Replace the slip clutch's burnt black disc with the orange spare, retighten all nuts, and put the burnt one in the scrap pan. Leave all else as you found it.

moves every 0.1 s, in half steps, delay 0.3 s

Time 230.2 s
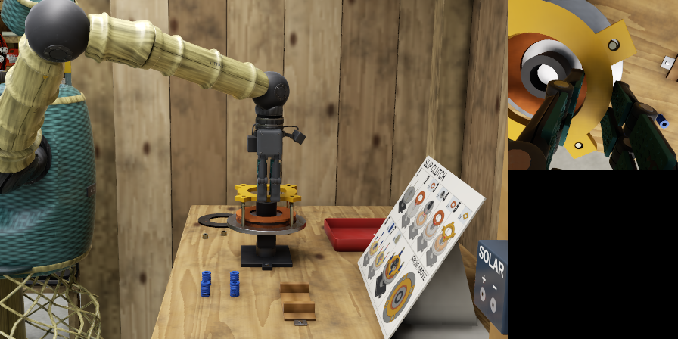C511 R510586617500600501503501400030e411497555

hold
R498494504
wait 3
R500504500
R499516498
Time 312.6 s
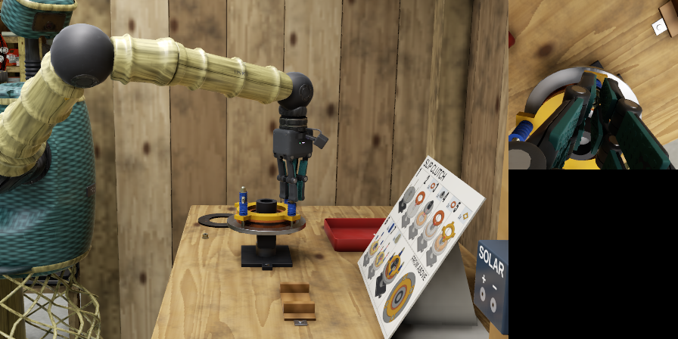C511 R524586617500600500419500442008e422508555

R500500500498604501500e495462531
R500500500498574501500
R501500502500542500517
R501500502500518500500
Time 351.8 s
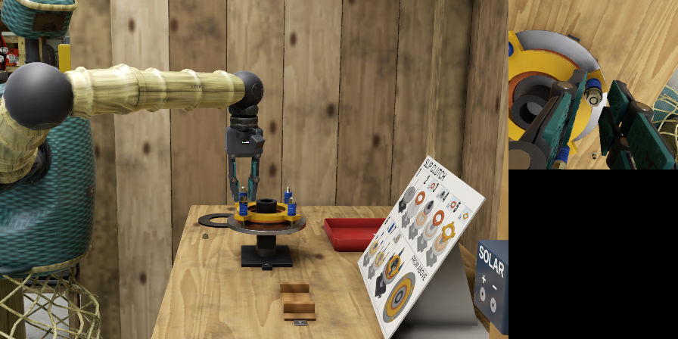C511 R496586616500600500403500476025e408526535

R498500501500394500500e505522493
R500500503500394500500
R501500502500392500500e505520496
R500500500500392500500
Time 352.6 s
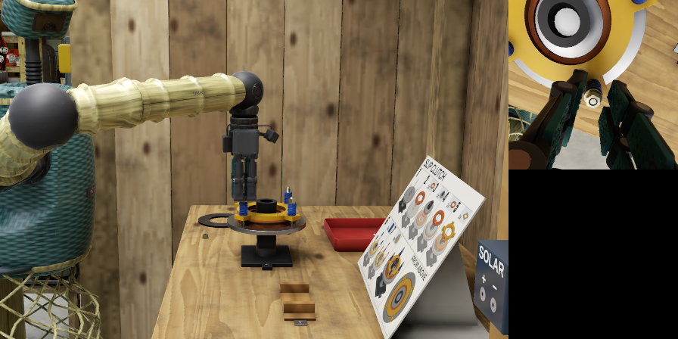C511 R496586616500600500525500403025e410535532

R501500502500394500500e506518498
R498500501500396500500
R500500503500398500500e507518499
R498500501500396500500
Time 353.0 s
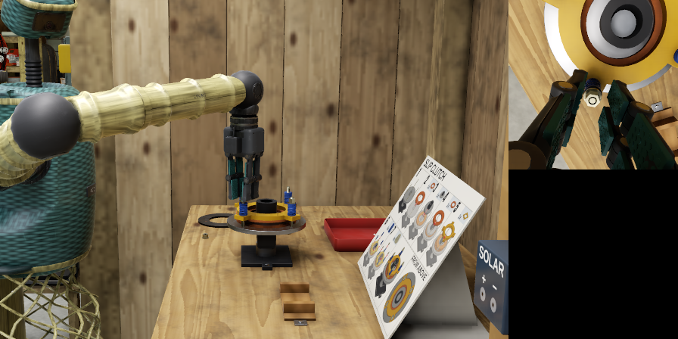C511 R496586616500600500587500450025e411539532

R500500500498394501500e506518498
R500500500500396500500
R501500502500394500500
R498498501500394500500e504514499
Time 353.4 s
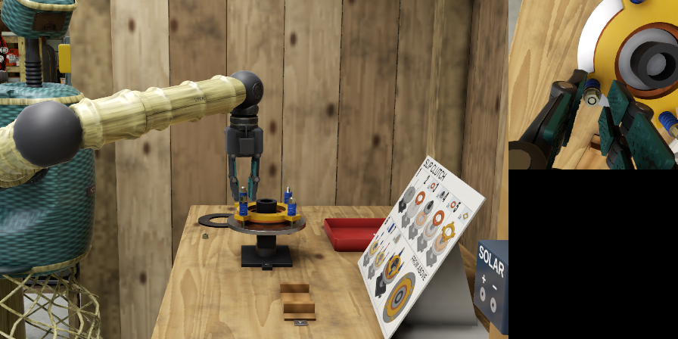C511 R496586617500600501597500525025e412542531

R498500501500396500500
R500502500500406500500e504516499
R500500500500440500500
R500500503
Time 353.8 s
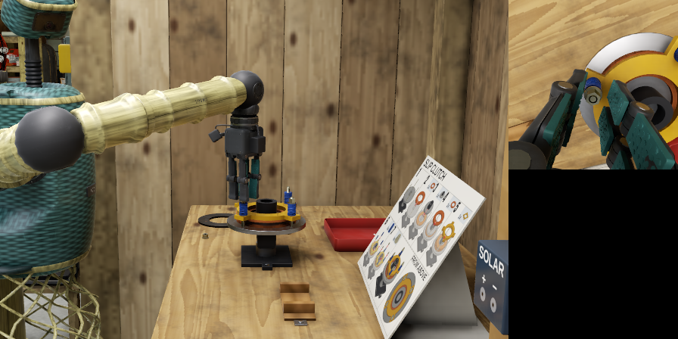C511 R496586616500600500550500586025e413545531

R500498503
hold
R500498500499500498475
hold
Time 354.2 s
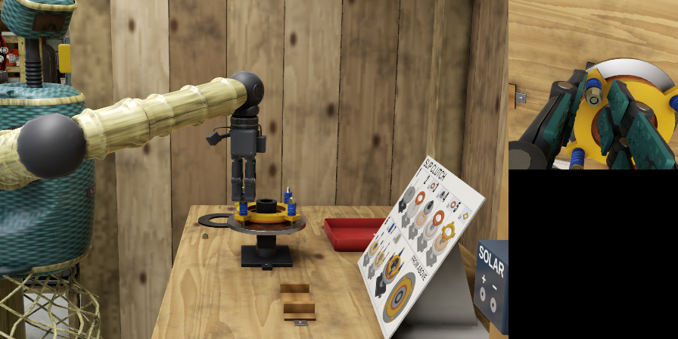C511 R496586616500600501507499600025e414547531

R498500501500500500500
R501500502
R501500502500508500500
R501500502500544500500
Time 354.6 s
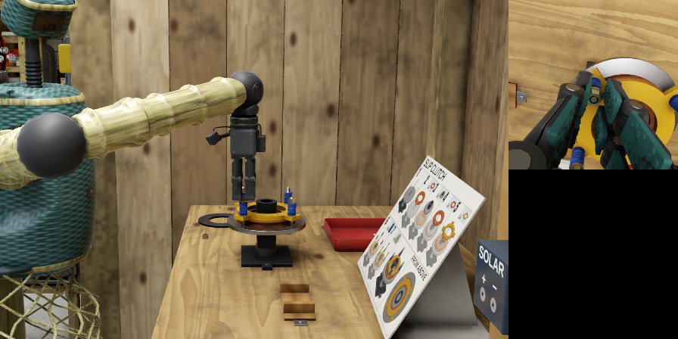C511 R496586616500600500507500600010e413547531

R501500502500582500500e497492500
R501500502500600500500
R501500502500604500500e494486500
R501500502500606500500e496486501
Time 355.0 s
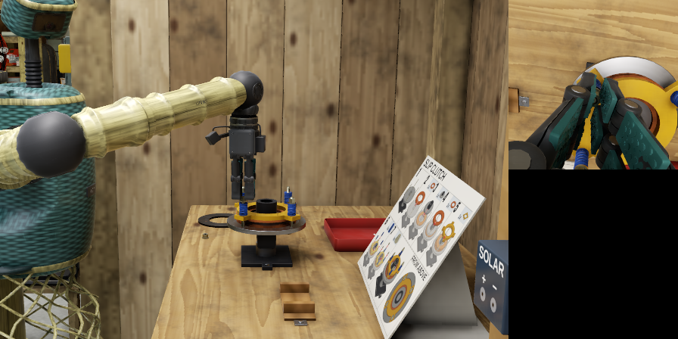C511 R496586616500600500520500598008e413546531

R501500502500604500500e496488501
R501500502499604498500
R501500502499604498500e496486501
R501500502500604500500
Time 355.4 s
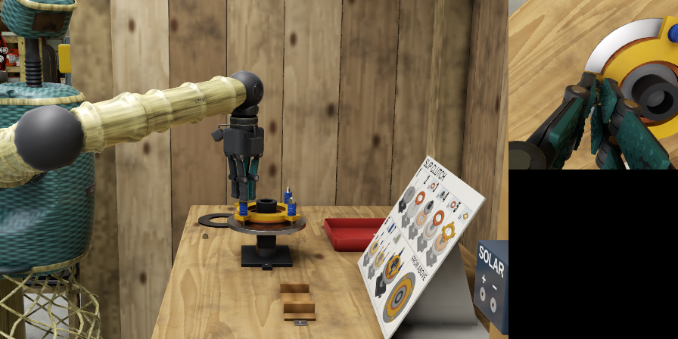C511 R496586616500600500582500557008e412543531

R501500502500604500500e496486501
R501500502499604498500
R501500502499604498500e497486503
R501500502499604498500
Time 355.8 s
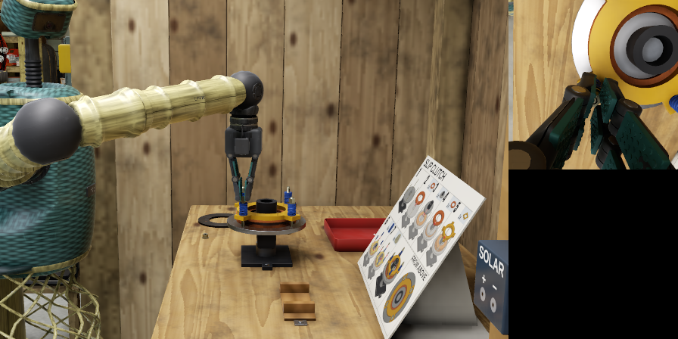C511 R496586616500600500599500483008e412540532

R501500502500604500500e497488503
R501500502500604500500
R501500502499604498500e495482504
R501500502499604498500
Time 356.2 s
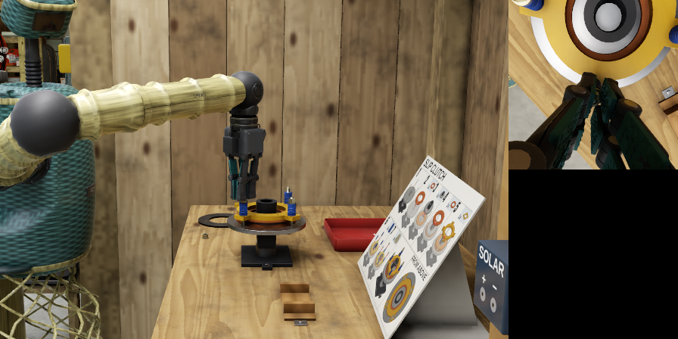C511 R496586616500600500558500419008e411536532

R501500502500604500500e495482504
R501500502500604500500
R501500502499604498500e495484504
R501500502499606498500
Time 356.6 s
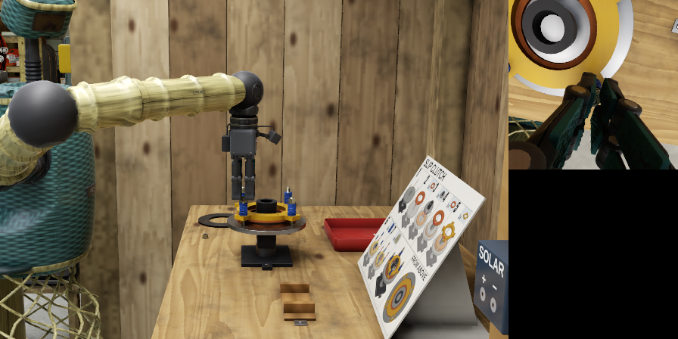C511 R496586616500600500485500401008e410533533

R501500502499604498500e495484504
R501500502499604498500
R501500502500604500500e494478505
R501500502499604498500
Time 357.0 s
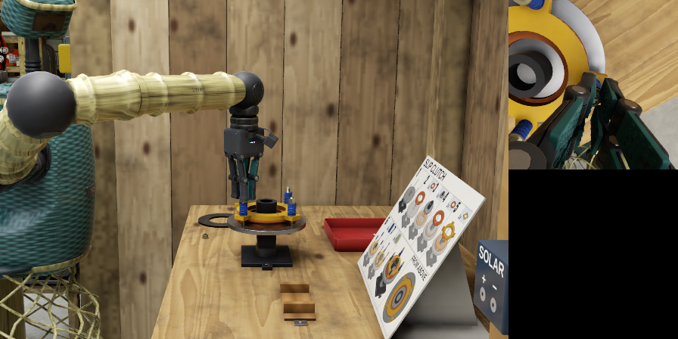C511 R496586616499600500419499441008e409529534

R501500502499604498500e492478507
R501500502499584498500
R501500502500552500517
R501500502500526500500
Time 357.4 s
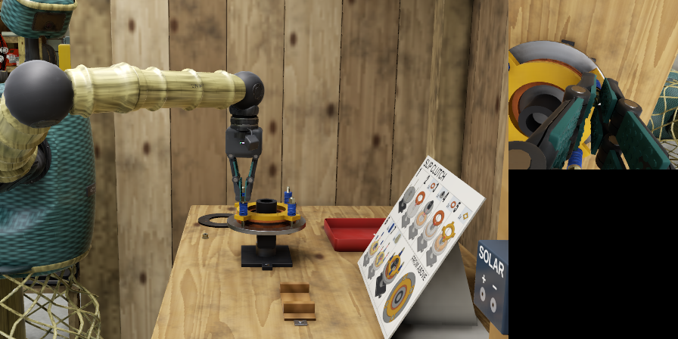C511 R496586616499600500401499514008e408524535

hold
hold
hold
R498500501499472498500e500510494
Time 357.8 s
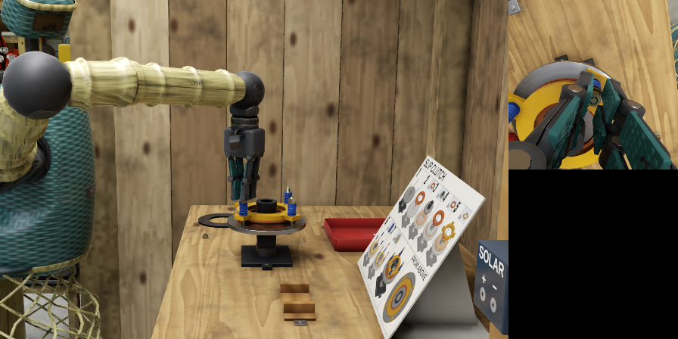C511 R496586616499600500417499556022e407521537

R498500501500430500500
R500500500500404500500e505524490
R500498500500396500500
R500500500500394500500e506526492
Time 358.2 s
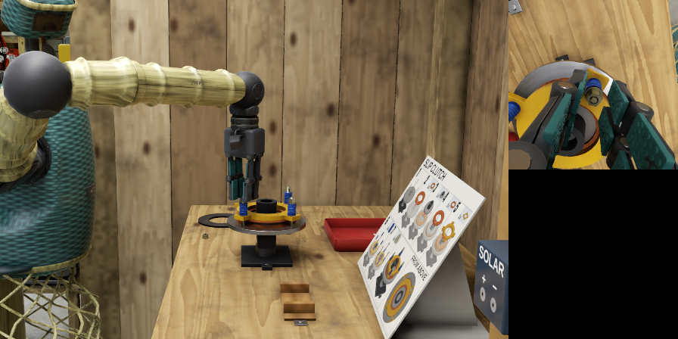C511 R496586617500600500413500549025e407522536

R501498502500394500500
R501500502500392500500e508524493
R500498503500394500500
R498502501498394501500e506522495
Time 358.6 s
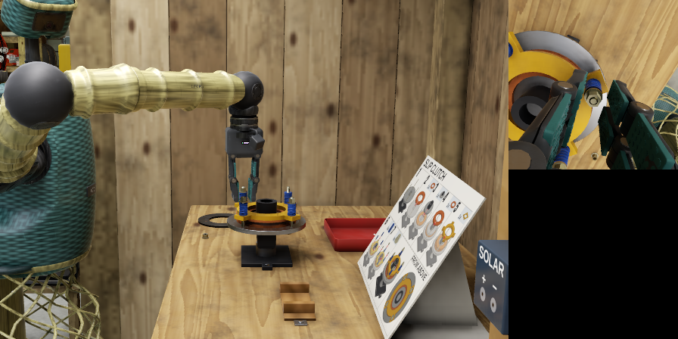C511 R496586616500600500403500477025e408526535

R500500500498394501500
R500500500500396500500e506522495
R498498501500396500500
R498500501500394500500e505520496
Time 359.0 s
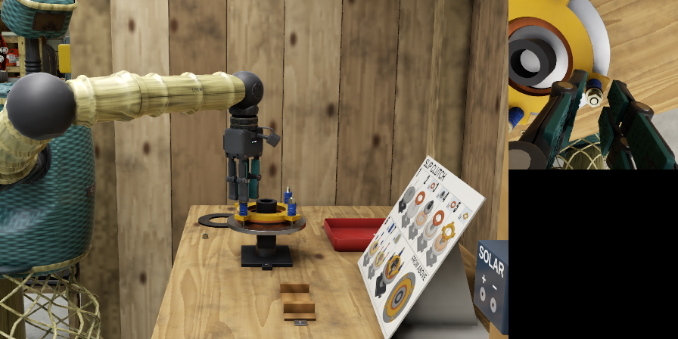C511 R496586617500600500449500414025e409531533

R501500502500392500500
R501500502500394500500e505520496
R500500500500394500500
R498500501500394500500e506518498
